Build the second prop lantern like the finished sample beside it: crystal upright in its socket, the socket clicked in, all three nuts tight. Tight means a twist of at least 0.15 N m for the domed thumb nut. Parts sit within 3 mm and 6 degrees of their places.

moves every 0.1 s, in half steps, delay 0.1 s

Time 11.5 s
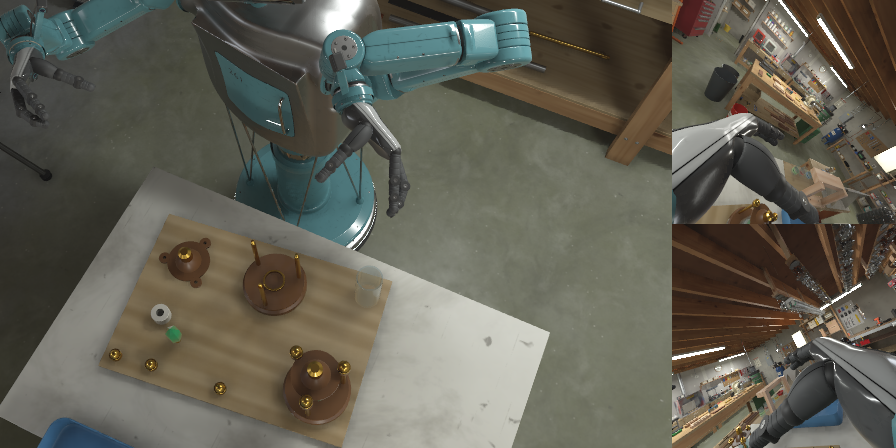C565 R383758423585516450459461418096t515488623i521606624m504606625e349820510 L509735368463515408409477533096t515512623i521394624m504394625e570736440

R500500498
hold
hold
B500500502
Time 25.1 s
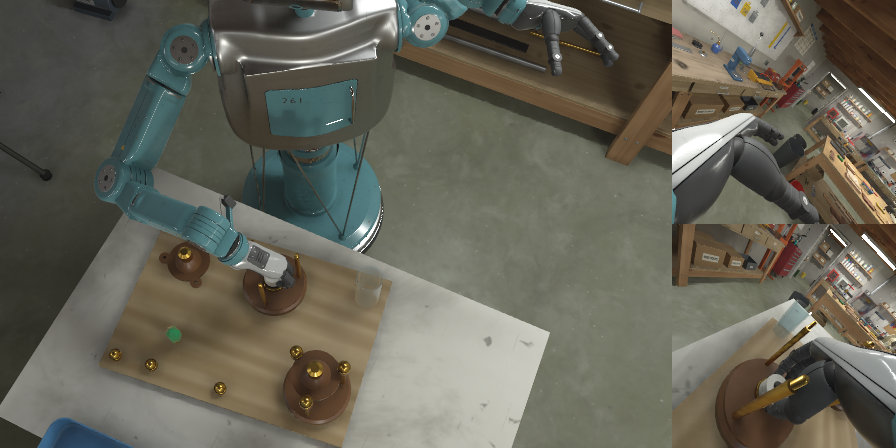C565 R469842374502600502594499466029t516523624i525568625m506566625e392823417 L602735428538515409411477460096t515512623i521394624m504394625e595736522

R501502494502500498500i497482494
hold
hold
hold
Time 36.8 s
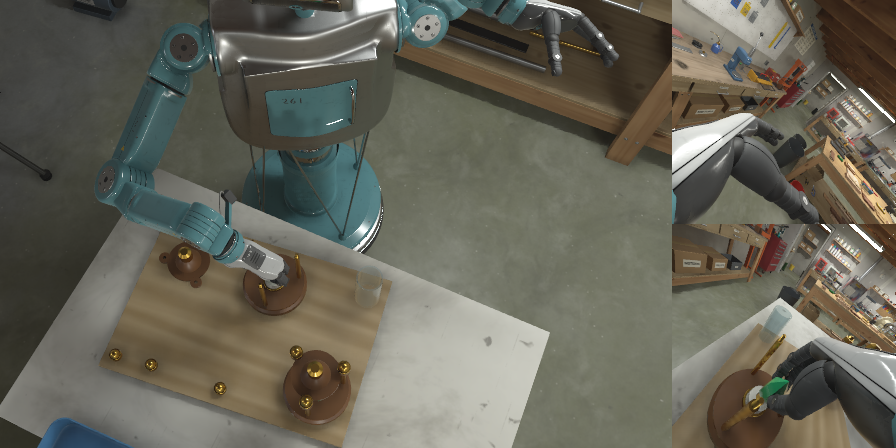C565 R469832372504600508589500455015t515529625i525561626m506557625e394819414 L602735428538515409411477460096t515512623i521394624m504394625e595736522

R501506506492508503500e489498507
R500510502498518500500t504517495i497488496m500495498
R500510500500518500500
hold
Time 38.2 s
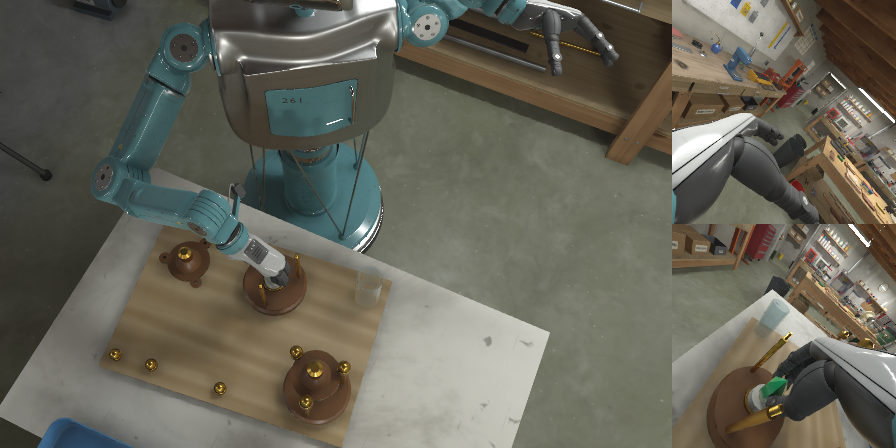C565 R469834373503600503584499447020t515526625i525564626m506559625e392819416 L602735428538515409411477460096t515512623i521394624m504394625e595736522

Rt500496500i499507499
Rt500499500i499504499m500508500
hold
hold
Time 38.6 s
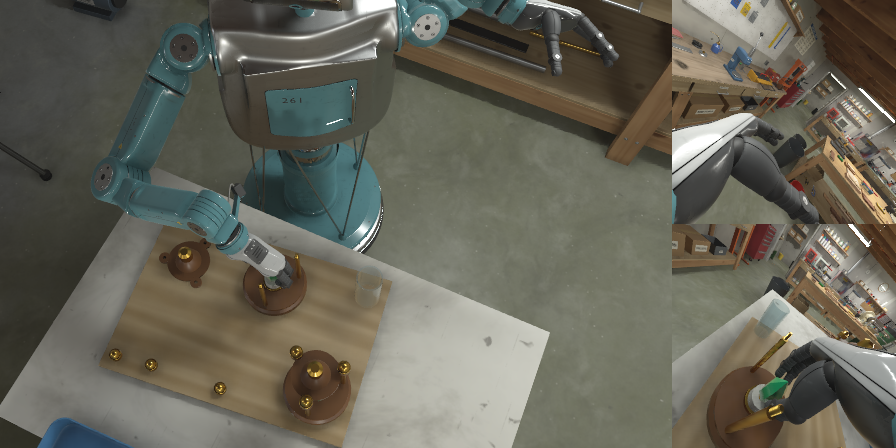C565 R469834373503600503584499447034t515522625i524571625m506570625e392819416 L602735428538515409411477460096t515512623i521394624m504394625e595736522

hold
R500488500
R500468500
R500444500
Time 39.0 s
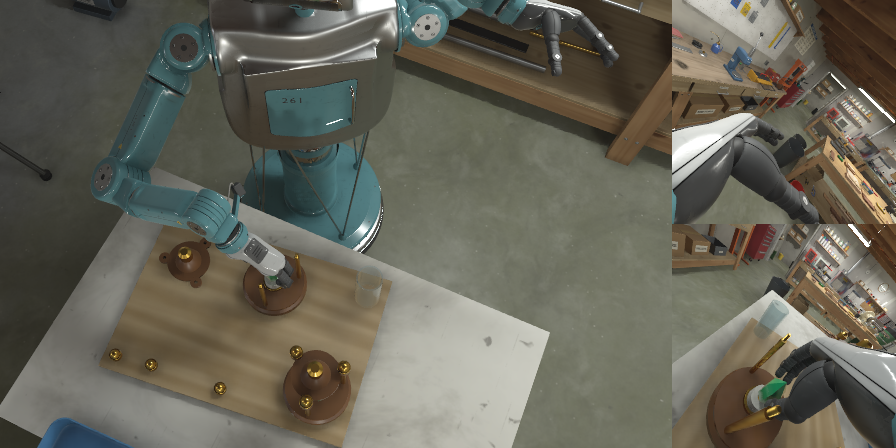C565 R469832373503600503585499447033t515522625i524571625m506571625e392819415 L602735428538515409411477460096t515512623i521394624m504394625e595736522

R500426500
R500422500
R500430500
R500452500
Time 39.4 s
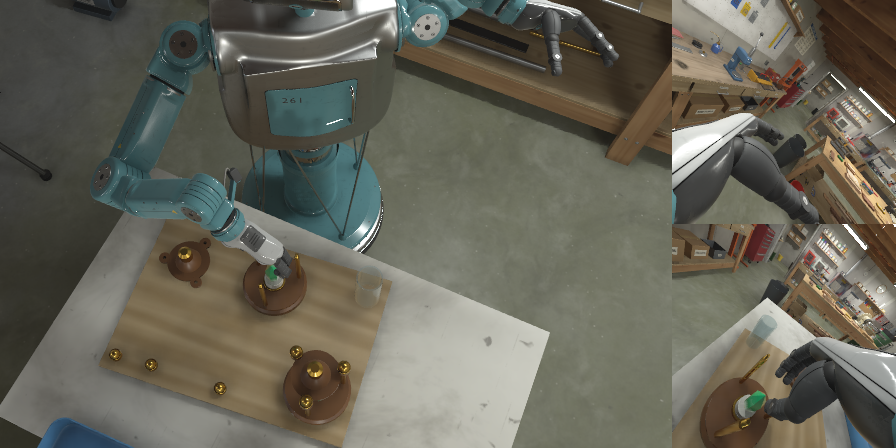C565 R469816373503600503584499447033t515522625i524571625m506571625e395810409 L602735428538515409411477460096t515512623i521394624m504394625e595736522

hold
R500496500
hold
hold
R506498499502506498500t500495500i500505500m500505500
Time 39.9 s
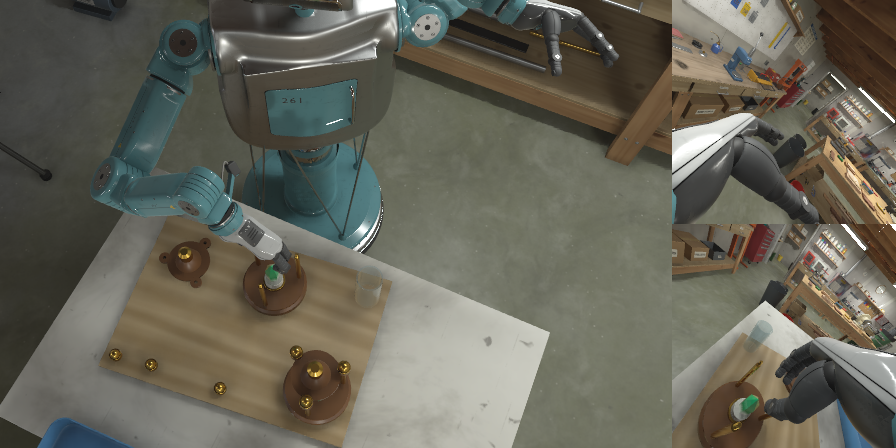C565 R469813373503600503584499447033t515522625i524571625m506571625e396809409 L602735428538515409411477460096t515512623i521394624m504394625e595736522

R514492498506514497500t500489500i500511500m500511500
R524490495509522495500t500485500i500515500m500515500
R531492492511528491500t500483500i500517500m500517500
R536496494511532489500t500487500i500512500m500512500
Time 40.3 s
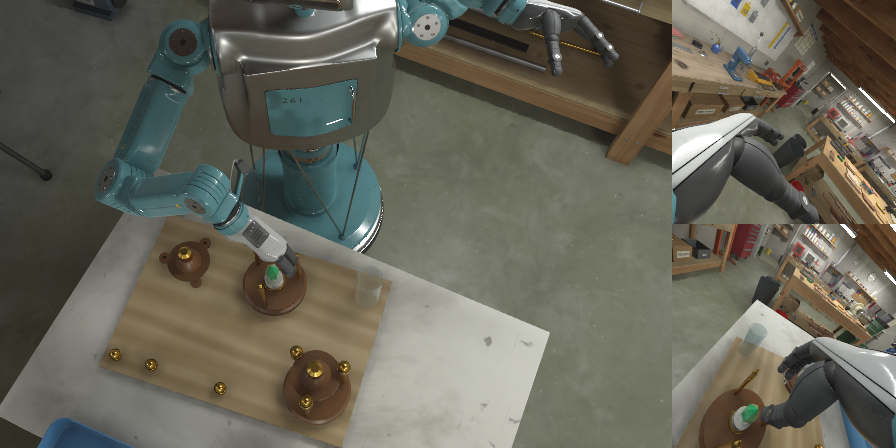C565 R473811373507599507577499437058t515511625i524584625m506584625e398808407 L602735428538515409411477460096t515512623i521394624m504394625e595736522

R538498494511534489500i500507500
R540498496511534487500
R538500496511534487500m500501500
R538502496509534487500
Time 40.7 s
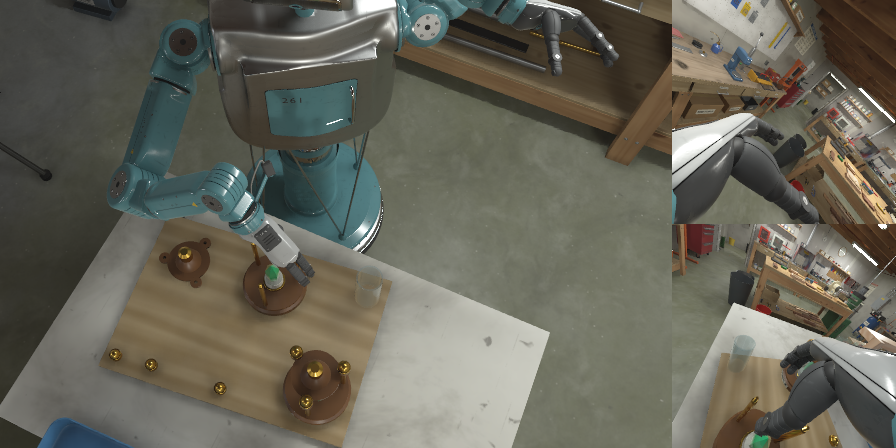C565 R483811372520597513557500418078t515500625i524593625m506593625e406809405 L602735428538515409411477460096t515512623i521394624m504394625e595736522

R538502496508532485500
R538502496506532485500
R538504496506534485500
R538504496506534483500
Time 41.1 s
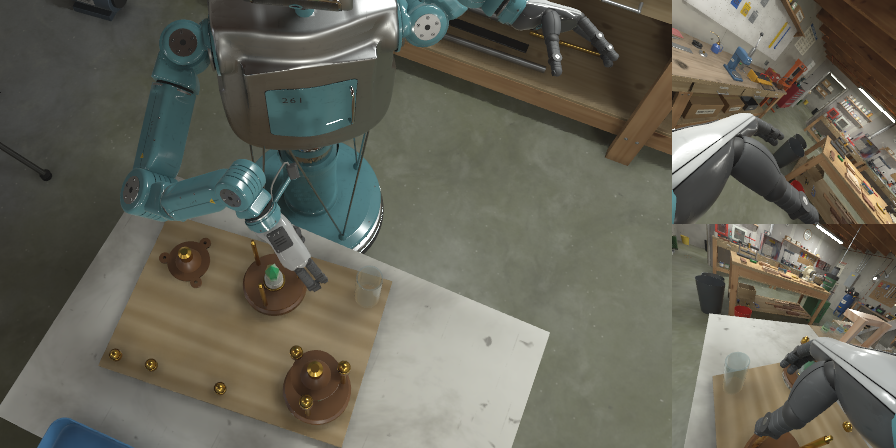C565 R490811371531594512538499407078t515500625i524593625m506593625e410811405 L602735428538515409411477460096t515512623i521394624m504394625e595736522

R536506496504532483500
R536506498502532484500
R538506498502534484500
R538508498502534484500
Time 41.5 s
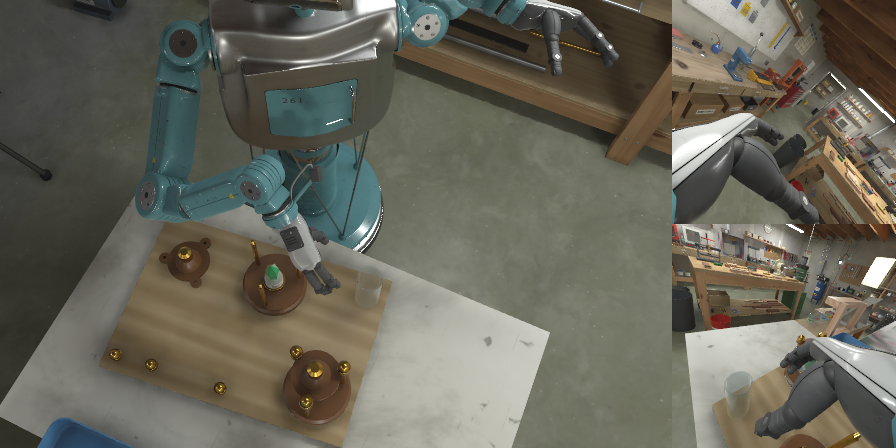C565 R499812370545589506514500401078t515500625i524593625m506593625e417815405 L602735428538515409411477460096t515512623i521394624m504394625e595736522

R538510498500534484500
R538512498498534484500
R538514500498532484500e533512504
R536516500498532484500e526502499
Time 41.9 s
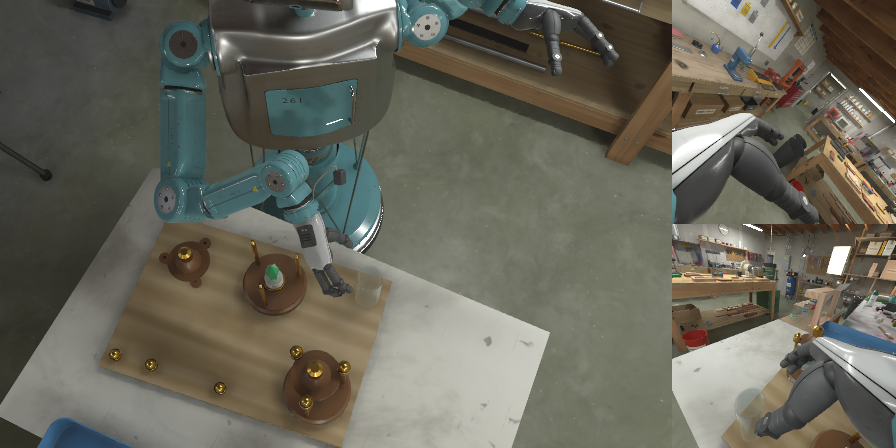C565 R507814369556583493489500401078t515500625i524593625m506593625e425819406 L602735428538515409411477460096t515512623i521394624m504394625e595736522

R536518498496534484500e524496497
R534522498494534485500e524496499
R530526501494532485500e527506505
R520526502494528487500e525516511
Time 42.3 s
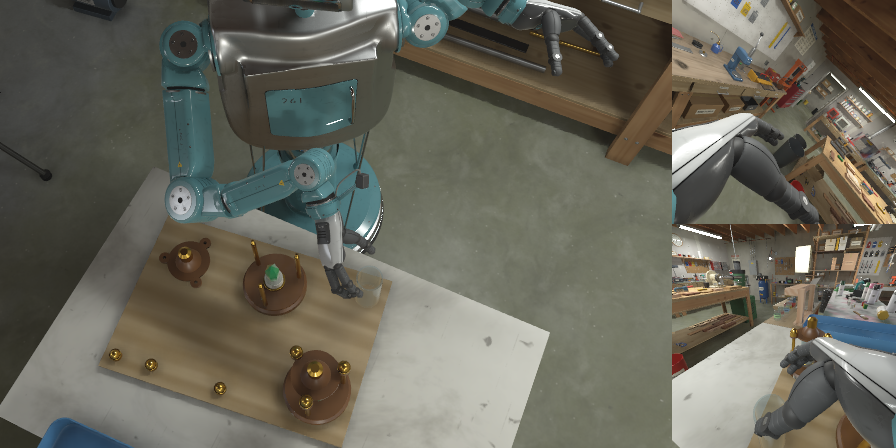C565 R516818368562574474462500408078t515500625i524593625m506593625e432819406 L602735428538515409411477460096t515512623i521394624m504394625e595736522

R510524503495522491500e519520512
R504516502497514494500
hold
R500502500
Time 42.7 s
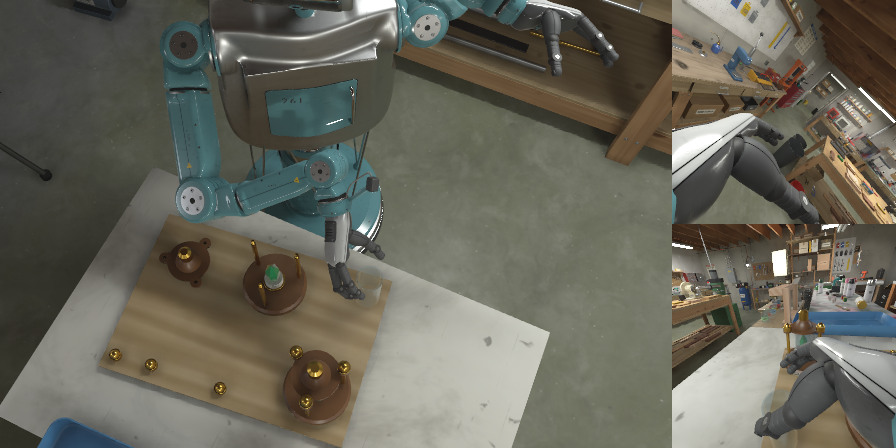C565 R517822368562571466452500412078t515500625i524593625m506593625e435822408 L602735428538515409411477460096t515512623i521394624m504394625e595736522

hold
Rt500499500
R502510500t500503500i500495500m500495500
R502528502
R502540504i500495500m500495500
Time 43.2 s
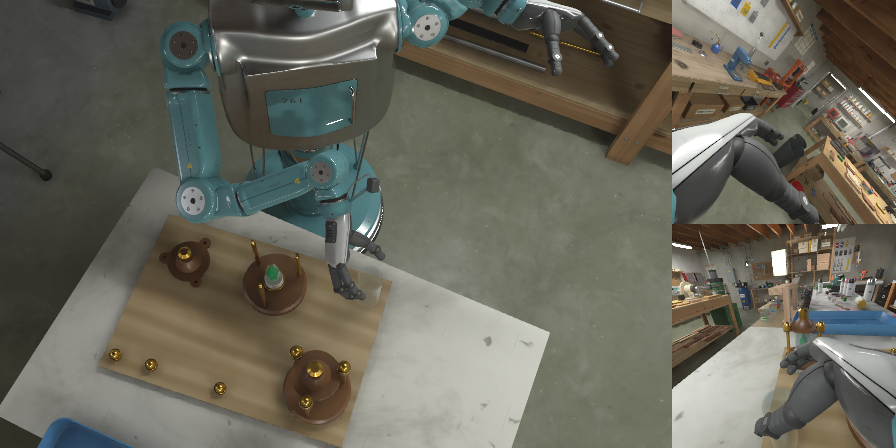C565 R517825368562571466452500412073t515502625i524590625m506590625e435823409 L602735428538515409411477460096t515512623i521394624m504394625e595736522

R502542504t500503500i500495500m500495500
R500538502i500495500m500495500
R500530500t500503500i500495500m500495500
R500518500i500495500m500495500e492504503
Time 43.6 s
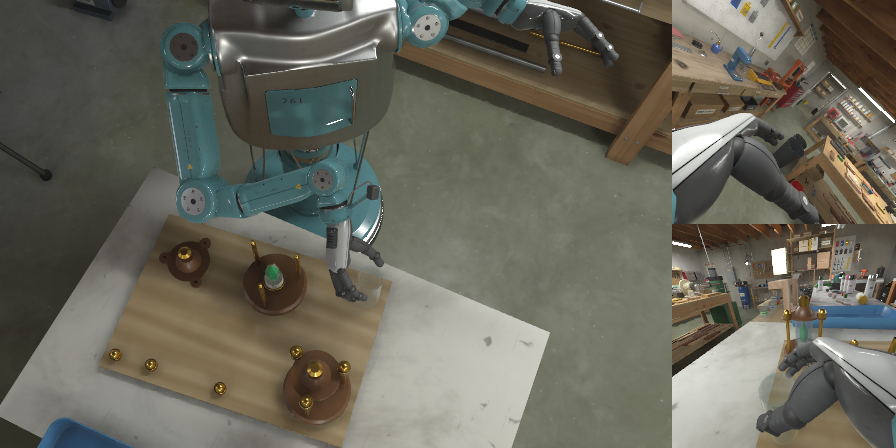C565 R518832369562571466452500412065t515504625i524584625m506585626e434827411 L602735428538515409411477460096t515512623i521394624m504394625e595736522

Rt500503500i500495500m500495500
Ri500495500m500495500
Rt500503500i500495500m500495500
Rt500503500i500495500m500495500
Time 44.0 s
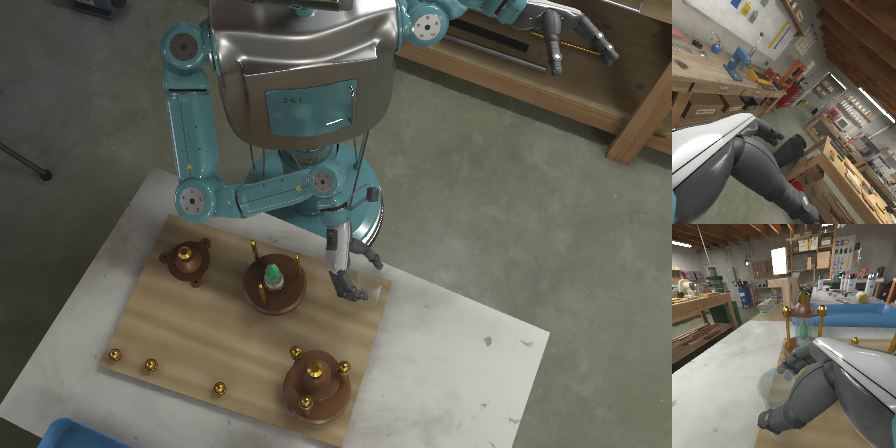C565 R518833369562571466452500412055t515508625i524578625m506578626e433827411 L602735428538515409411477460096t515512623i521394624m504394625e595736522

Rt500503500i500495500m500495500
Rt500503500i500495500m500494500
Rt500499500i500495500m500500499
Rt500505500i500498500m500498499
